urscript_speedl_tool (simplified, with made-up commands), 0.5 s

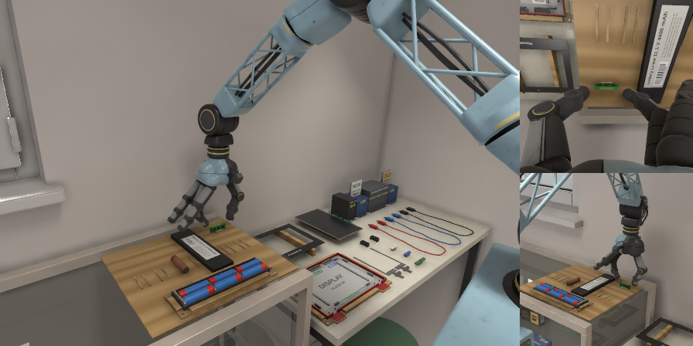R -115 422 892, -3 100 -3, -79 -4 -61, 58, tips 0 -42 176, 30 123 158, 0 39 178, -30 123 158. Camera 465, 0 31 95, 100 -1 0

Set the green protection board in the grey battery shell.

speedl(in_tool([0.000, 0.001, 0.025, 0.00, 0.00, -0.02]), a=5)
rq_move(158)
set_thumb([0.000, 0.000, 0.000])
set_index([0.000, 0.000, 0.000])
set_middle([0.000, 0.000, 0.000])
set_ring([0.000, 0.000, 0.000])
